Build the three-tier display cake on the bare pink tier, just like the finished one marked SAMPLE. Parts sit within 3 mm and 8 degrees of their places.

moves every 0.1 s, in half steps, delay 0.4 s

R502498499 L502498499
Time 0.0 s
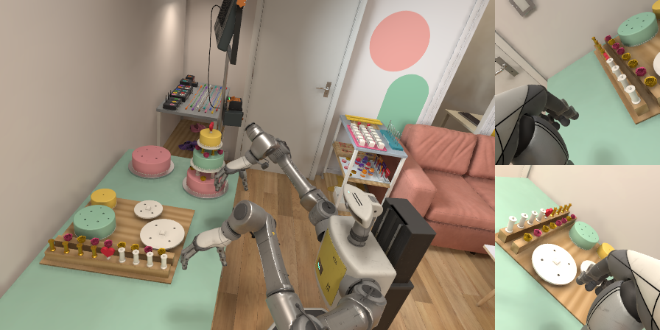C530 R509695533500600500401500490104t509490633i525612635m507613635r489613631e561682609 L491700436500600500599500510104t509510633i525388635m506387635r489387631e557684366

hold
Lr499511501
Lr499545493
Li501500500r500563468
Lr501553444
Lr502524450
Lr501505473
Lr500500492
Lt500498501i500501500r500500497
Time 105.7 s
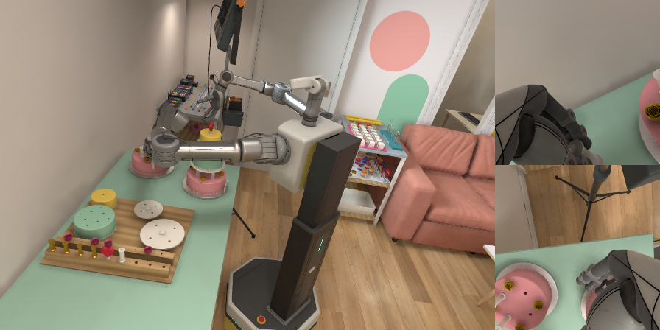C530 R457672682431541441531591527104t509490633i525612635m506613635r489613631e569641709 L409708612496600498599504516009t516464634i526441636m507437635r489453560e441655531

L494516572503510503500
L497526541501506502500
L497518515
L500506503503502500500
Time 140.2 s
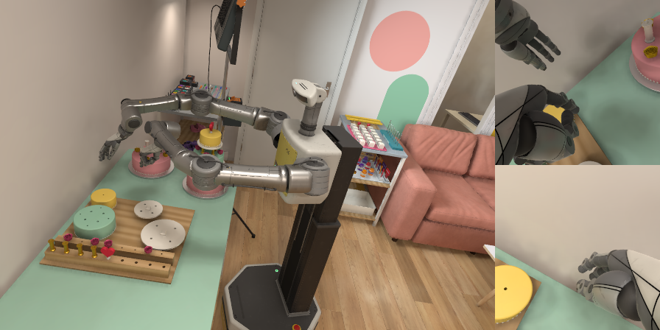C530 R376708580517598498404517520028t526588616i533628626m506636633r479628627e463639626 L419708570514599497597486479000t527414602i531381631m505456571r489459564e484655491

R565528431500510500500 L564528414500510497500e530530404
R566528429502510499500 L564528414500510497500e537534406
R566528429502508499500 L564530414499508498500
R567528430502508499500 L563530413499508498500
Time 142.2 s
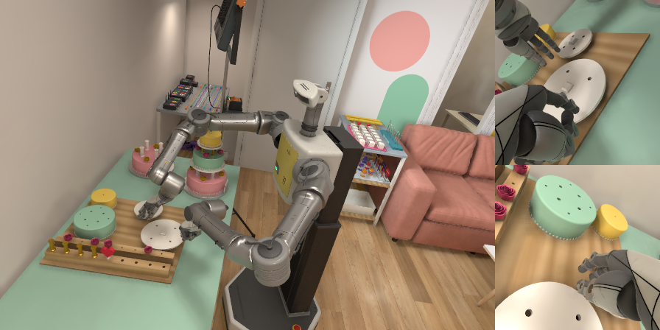C530 R436738515516599493414517548028t526588616i533628626m506636633r479628627e464649585 L478738490512599493586486451000t527414602i531381631m505456571r489459564e539665410

hold
hold
R498498504 L501498504
R499498506
hold
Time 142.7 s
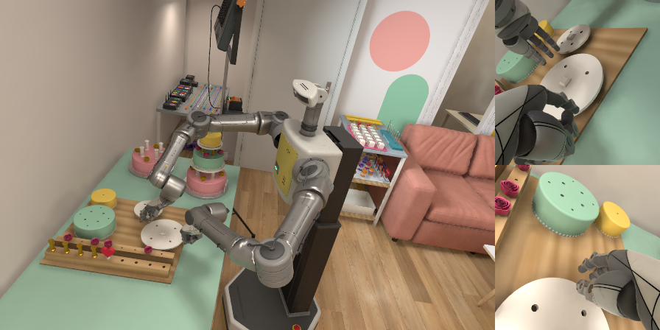C530 R436739514516599493414517549028t526588616i533628626m506636633r479628627e465649584 L479739489512599493586486452000t527414602i531381631m505456571r489459564e540665409

hold
L503498503
R501500502 L503502503
R500514500 L501516502
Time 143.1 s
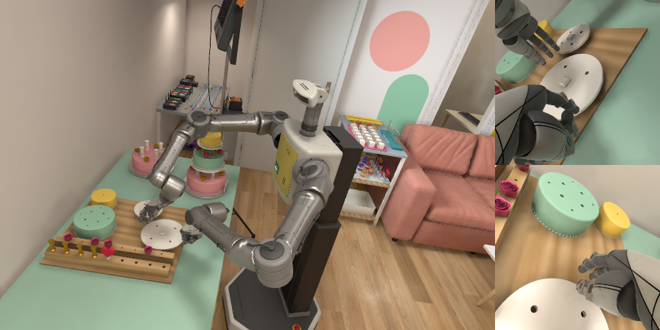C530 R436739515516599493414517549028t526588616i533628626m506636633r479628627e464649584 L478739489512599493586486452000t527414602i531381631m505456571r489459564e540665409

R500532500 L501530502
R501538502 L501538502
R503534503 L500536503
R507520499 L497522505
R513508494 L492508509
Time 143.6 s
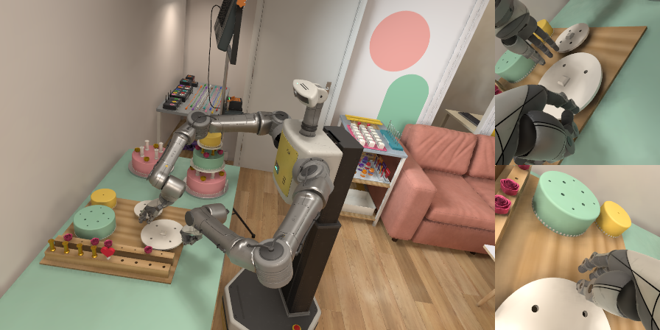C530 R435742514516599493414517548028t526588616i533628626m506636633r479628627e465651583 L478742489512599493586486451000t527414602i531381631m505456571r489459564e539667410

R516500495 L490500510
R515498496 L490498510
R510498497 Li501499499
Ri500498501r500498501 L497498505i501498499
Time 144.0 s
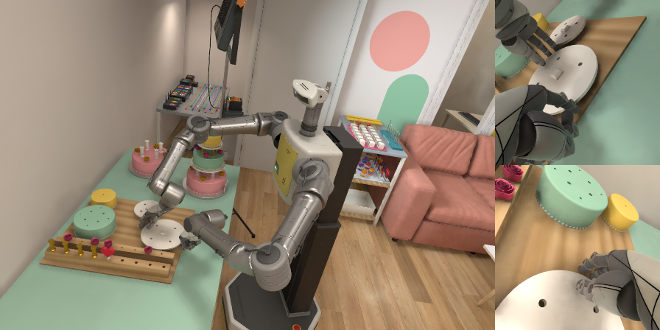C530 R436748514516599493414517549028t526588616i533628626m506636633r479628627e465655582 L477747490513599493586486452000t527414602i531381631m505456571r489459564e538670411

Ri500497501r500497501
Ri500496501r500496501 L500498503i500495498
Ri500496502 Li500494498
Ri500496502r500496502 Li500493497
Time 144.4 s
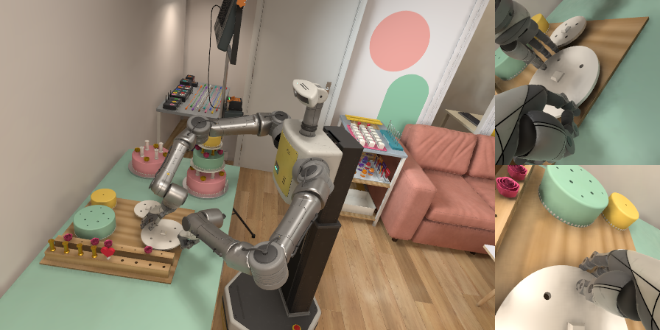C530 R438748513515599493414517548029t526588616i533630625m506637633r479631626e466654581 L476747491512599493586486451000t527414602i531387633m505456571r489459564e537671412

R501498502i500496502 L501498502i501492497
R497498505i500495502r501496502 L506498501i501491497
R489498509r501496502 L510498497i501490496
R492500509i500496502 Li501490496
R498502504
R506502501i500501500r500501500 L501498504
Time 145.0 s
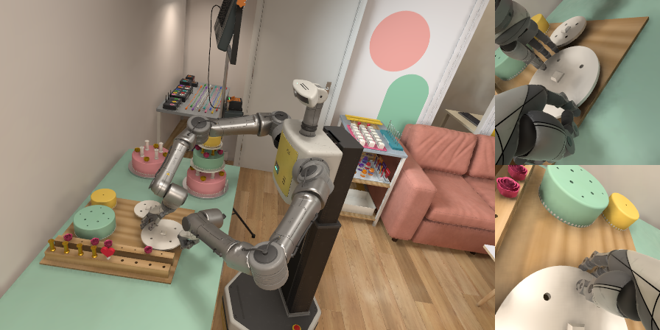C530 R437748513516599493414517548028t526588616i533628625m506636633r479628627e466655581 L476747491512599493586486451000t527414602i531385632m505456571r489459564e537671412

R510500497 L497498505i500498499
R513500497r500501500 L492498506
R512500496i499499501 L492498506i500498499
R510500497499500498500r500498501
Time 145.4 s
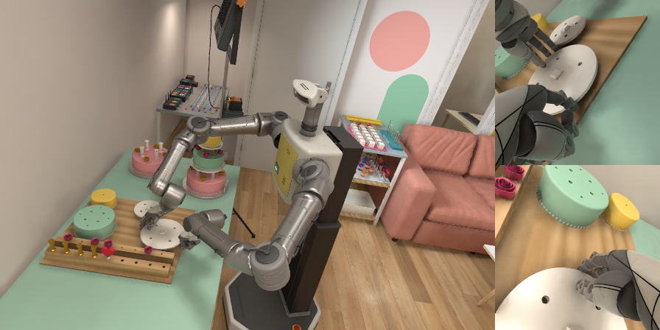C530 R436748514516599493414517549027t526588616i533626626m506636633r479627627e465655582 L477747490512599493586486451000t527414602i531378630m505456571r489459564e538671411

Ri499496502r500496501 L498498504
Ri499495502r500495502
R506498501i499494503 L498496504
R506490501m501498501r500495503 L498490504
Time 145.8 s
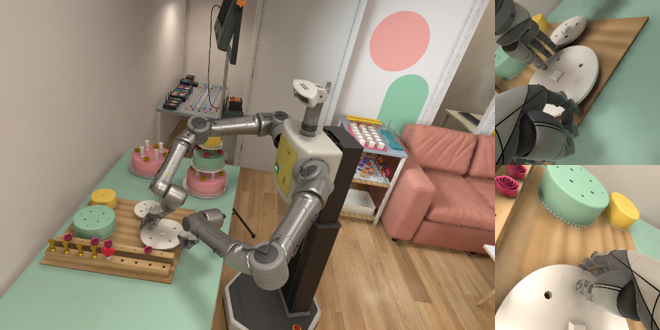C530 R438748513515599493414517549029t526588616i533631624m506637632r479631626e466655581 L476747491512599493586486451000t527414602i531384632m505456571r489459564e537671412

R504484499i500494503r500494503 L498482504i501492497
R504478499i500493503m500499500 L498476504i501491497
R507478499 L499476506i501490496
R506484501r500495502 Li501488496
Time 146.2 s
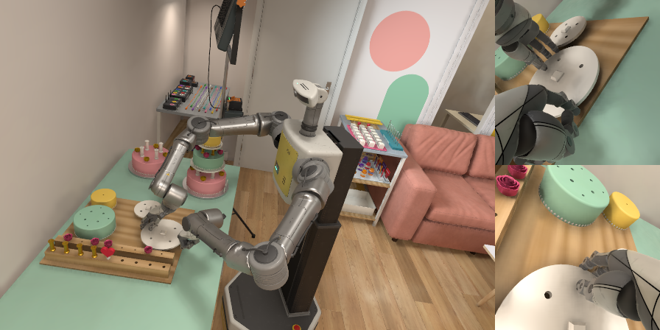C530 R438748513516599493414517548029t526588616i533630625m506637633r479630626e466655581 L476747491513599493586486451000t527414602i531385632m505456571r489459564e537671412

Rm500501500 Li501487495
Ri499494503 L497494503501500502500i501487495
R506498498
Rr501495503
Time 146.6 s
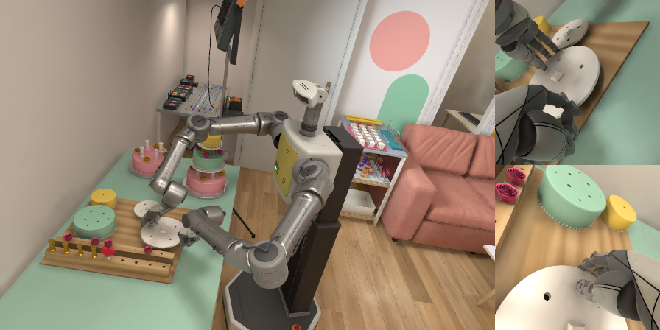C530 R438744513516598493414517548027t526588616i533628625m506635633r479629627e465652582 L476744491513599493586485451000t527414602i531386633m505456571r489459564e537669411

R507494499 L498494504
R507482499i500493503r501494503 L498482504
R507466499 L497464505i501487494
R504444502 L495442509
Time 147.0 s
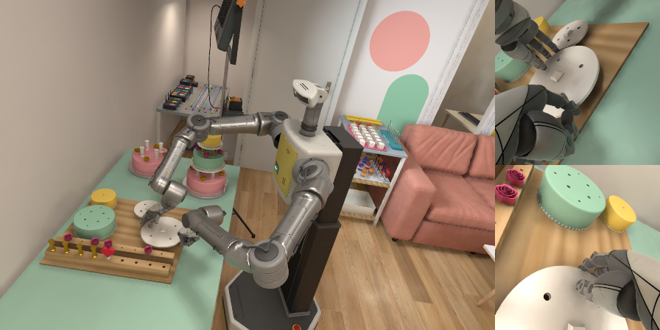C530 R438744513516598493414517548028t526588616i533628625m506636633r479629626e465652582 L476744491513599493586485451000t527414602i531385633m505456571r489459564e537668411

R498430510 L490426516
R480426526500498500500 L475422536501496502500i501484493
R464432545500494500500 L460428556501494502500i501483492
R451448560499492498500i499493503 L446446577500494500500
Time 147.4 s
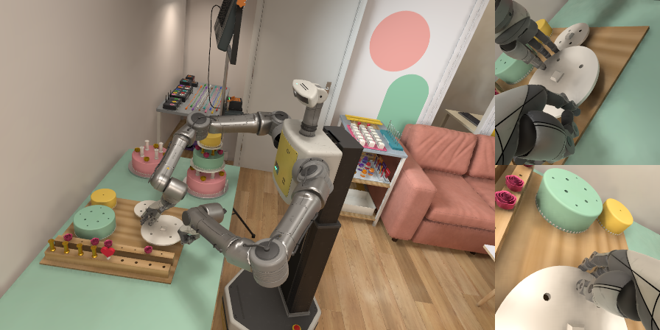C530 R438738513516599493414517548028t526588616i533628625m506636633r479628627e465648583 L476738491513599493586485451000t527414602i531386633m505456571r489459564e537665411

R443466569499492498500 L438462586498492501500i502483492
R440474572500492500500 L435470588500492503500i502483492
R440474572500492500500 L435470588503490503500
R444474571500494500500r501493502 L438472589503490503500i501482491
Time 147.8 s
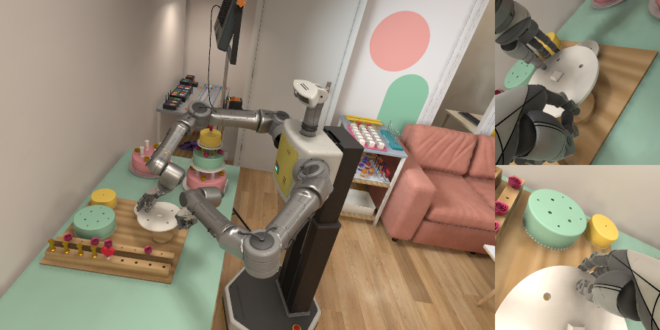C530 R430725521516599493413517546028t526588616i533628625m506636633r479629627e463640593 L469725500513599493587485453000t527414602i531384632m505456571r489459564e527661416

R443476572500494500500 L438472589501492504500
R441476573500492500500 L435472588500492503500
R441476573500492500500r501493504 L435470588500490503500
R441474571500492500500r501492504 L435470588501490504500
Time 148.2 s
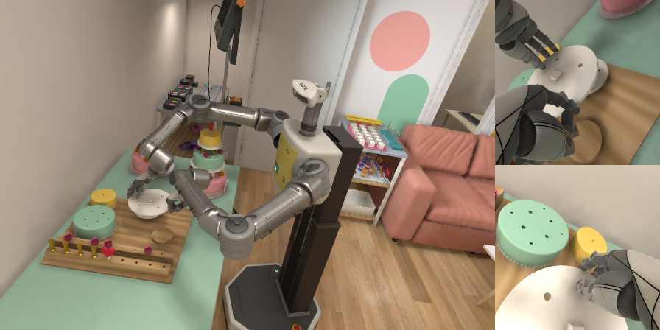C530 R416721536516599494410517541028t526588616i533628625m506636633r479629626e462637606 L457720517514599494590485459000t527414602i531383632m505456571r489459564e510662431

R441474571500492500500i498491504 L435472588501492504500e451498592
R443474569500492500500 L436472586501492504500
R443476569500494500500 L434472587503490503500
R441476571500494500500r501491504 L434472587501490504500
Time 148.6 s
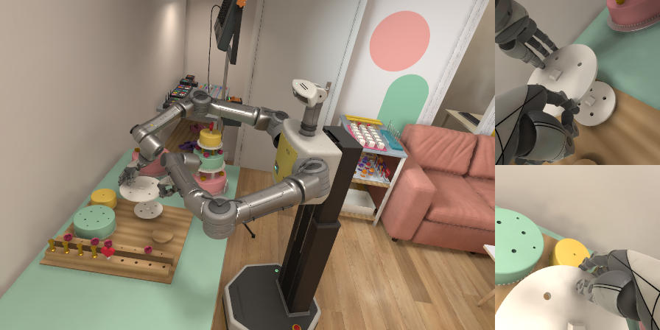C530 R403716551517598496408517536028t526588616i533629625m506637633r479629626e462636617 L444716535515599494592484464000t527414602i531382631m505456571r489459564e497660449

R441476571500492500500i499490504 L436472586502490506500
R443474569498492501500 L436470586502490506500
R448476566498492501500i499490505 L439472580501492504500
R459480554r501491505 L449476564501492504500
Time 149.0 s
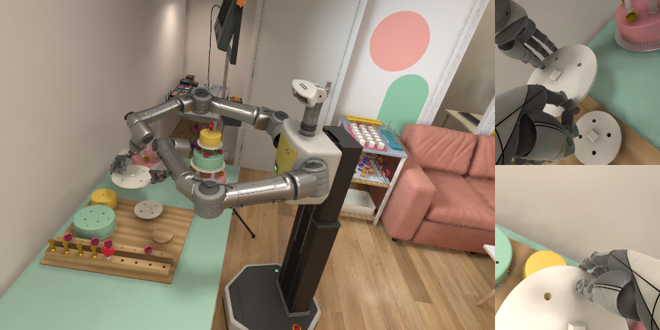C530 R389712566517598497407518531028t526588616i533629625m506637633r479629626e463637624 L432711552516599495594484469000t527414602i531383631m505456571r489459564e488658469

R471484537501496502500 L462482546
R488490517r501490505 L479488522
Rr501490504 L489490506
hold
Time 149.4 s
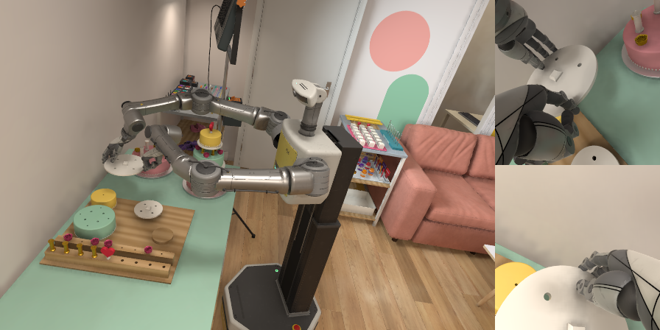C530 R377707580518598496405518525028t526588616i533628626m506637633r479629627e463639627 L420707568516599495595484474000t527414602i531383631m505456571r489459564e484653490

Li502482492
Li502481492
Rr502491503 Li502480491 B500500499
Ri498490503 B500497490
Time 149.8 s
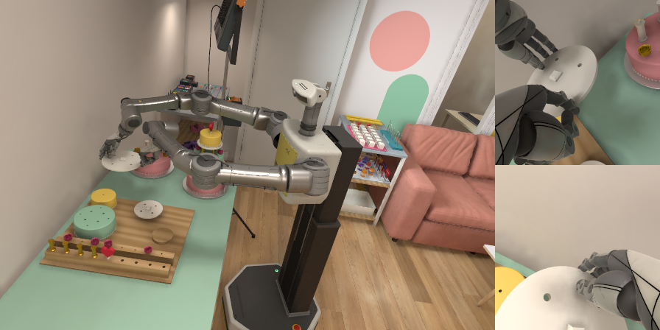C530 R374706583517599497405517524028t526588616i533628626m506637633r479628627e463639626 L418706571515599496595485474000t527414602i531383631m505456571r489459564e484652494

Li501483492 B499492474
Li500485492 B497486456
Rr501490504 Li501479488 B496481442
B495479436
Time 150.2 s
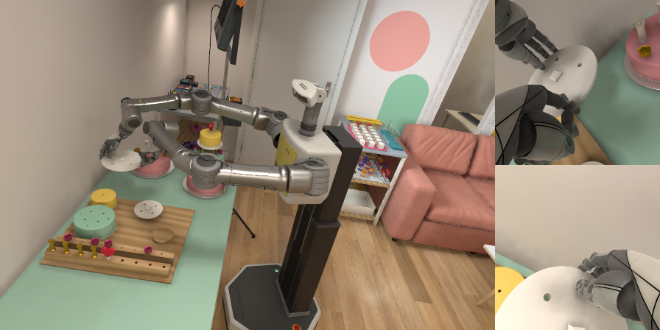C530 R374706585517599498405517525028t526588616i533628626m506637633r479628627e464639628 L418706573514599496595485473000t527414602i531383633m505456571r489459564e483652495

Li502478489 B496480437
Ri499491504r502491504 Li502478488 B496484446
B498488461
Li501478487 B499494480
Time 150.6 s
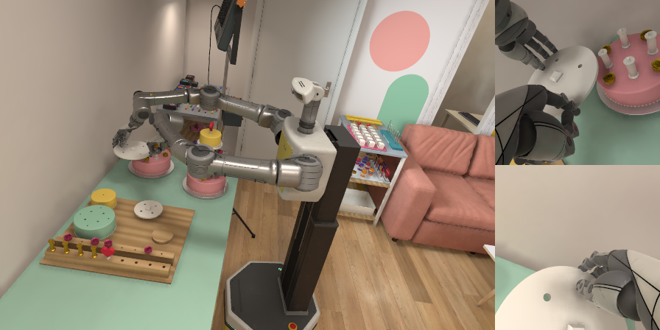C530 R381706625516599495410517539027t526588616i533627625m506637633r479628627e476639654 L422706606514599494590485459000t527414602i531383632m505456571r489459564e476652519

R506498485i499490505 Li501479488
hold
hold
Rr501490505
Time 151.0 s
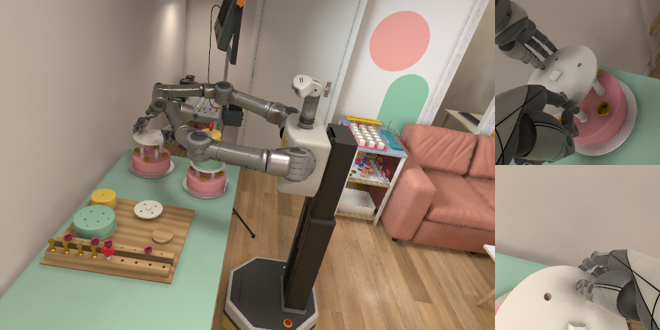C530 R391706655515599493415517550028t526588616i533628625m506637633r479629626e488639671 L430706631512599491585485449000t527414602i531382631m505456571r489459564e472652538

Ri498489505 Li502478489
Rr501489505
hold
hold
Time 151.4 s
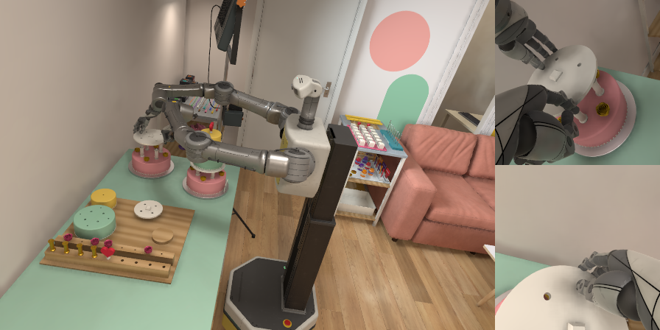C530 R390706653515599493415517550028t526588616i533628625m506637633r479629626e488639671 L429706630513599492585485449000t527414602i531382631m505456571r489459564e472652538

Rr502488505 Li501479488
Ri498488505
hold
Rr502488505
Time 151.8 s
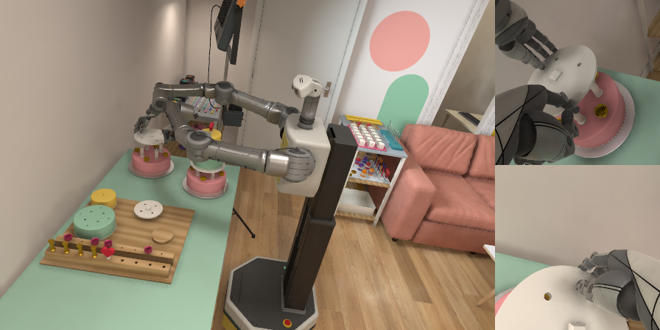C530 R390706654515599493415517550028t526588616i533629625m506637633r479629627e488639671 L429706631513599492585485449000t527414602i531381631m505456571r489459564e472653538

R508510491 L497506497
R510526490r502488505 L498522494
R510536487 L497530493
R510534487499502498500i498488504r502488505 L495530494
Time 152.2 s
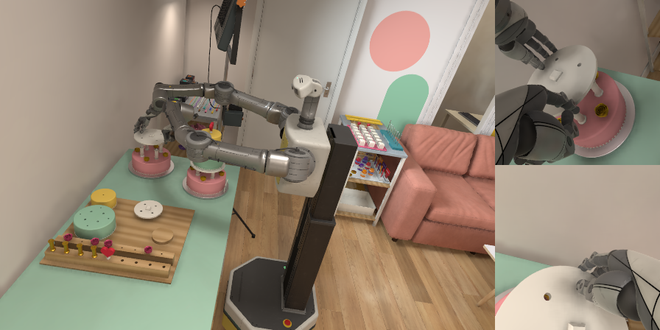C530 R390706654515599493415517550028t526588616i533628626m506637633r479629627e488639671 L429706631513599492585485449000t527414602i531382632m505456571r489459564e472652538

R510522490 L495518497
L496504498
Li501478487
Ri498489505
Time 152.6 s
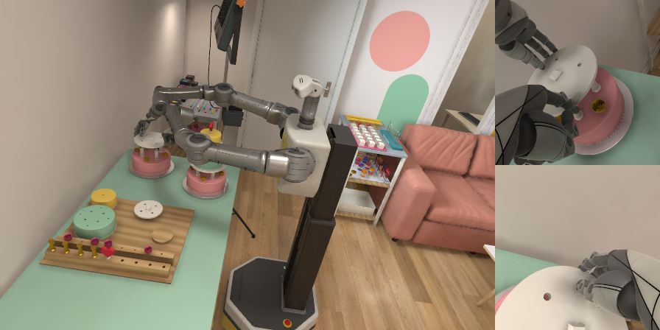C530 R391712653516599493415517550028t526588616i533628626m506637633r479628627e487642671 L430712630513599492585485449000t527414602i531382631m505456571r489459564e472656537

hold
Li502479489
R508504491502500499500r502488504 L494498499503498500500
R505508491503500497500 L492502499504498499500
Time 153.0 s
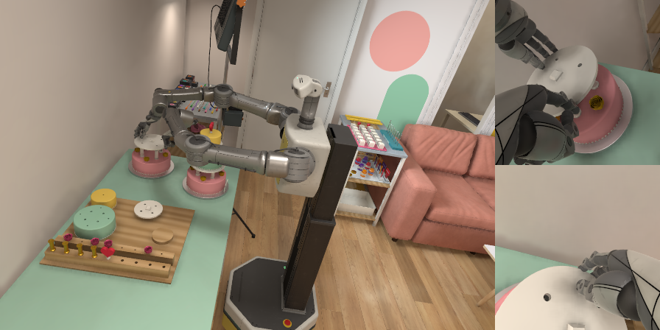C530 R391714653516598492415517550027t526588616i533627625m506637633r479628627e487643671 L430713629513599492585485449000t527414602i531382631m505456571r489459564e472656537

R505512491 L492504499
R507512492 L493504498
R509510492 L494506499
R509508492 L496506501
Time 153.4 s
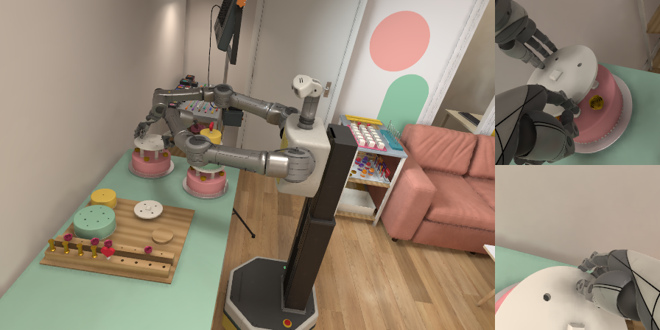C530 R391714653516598494415517550027t526588616i533627626m506637633r479627627e487643670 L430714629514599493585484449000t527414602i531382631m505456571r489459564e472657537

R508506491r502489504
hold
Ri498490504
Rr501490505
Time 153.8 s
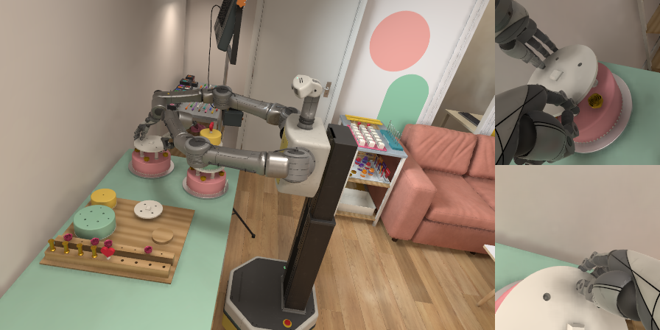C530 R390717653516598494415517550027t526588616i533627626m506637633r479627627e487645669 L429717629514599493584484449000t527414602i531382631m505456571r489459564e472659537

hold
R509500492500502497500 L494496499
R509502492 L494498499i501479490
R508504491r502489504 L496500498
R508504491500500500500 L496500498i501479489
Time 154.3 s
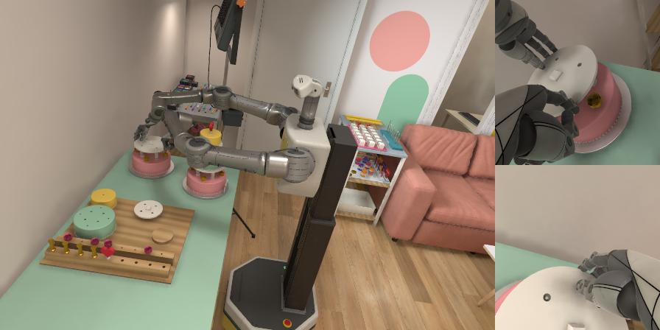C530 R390717653516598494415517550027t526588616i533627626m506637633r479628627e486645669 L429717629514599493585484449000t527414602i531382631m505456571r489459564e472659537

R503502495 L501498494i501481489
R499500498 L507496492i501484491
R493500501r502490504 L510494490i502481488
R493498503i499493503r502493503 L514494489i501488492
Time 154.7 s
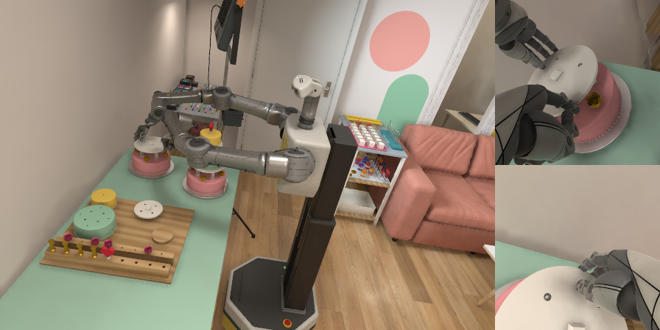C530 R390718653517598494416518550028t526588616i533627626m506637633r479628627e486646669 L429718629514599493584484449000t527414602i531381632m505456571r489459564e472659537

R491496505i499496502r502496502 L515494490i502486490
R489492506i499499501r502499501 L515490490i501491493
R491472505i500503499r501502500 L514472491i501493494
R495450504i501507497r499507497 L512450493502500499500i500502500
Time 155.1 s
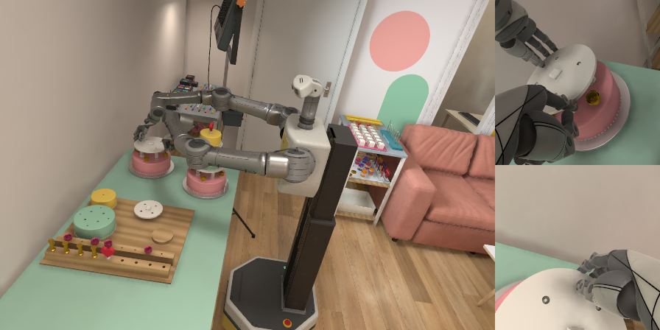C530 R388718654517598494415518550025t526588616i532622628m506637633r479622629e485647666 L431718628514599493585485449000t527414602i532372628m505456571r489459564e472659534

R498438501i501507497r498507497 L509440492i499511505
R500442500i501505497 L509444492i499512506
R500462500r499503499 L506462495i500508503
R502482499r500501499 L503484497i500505501
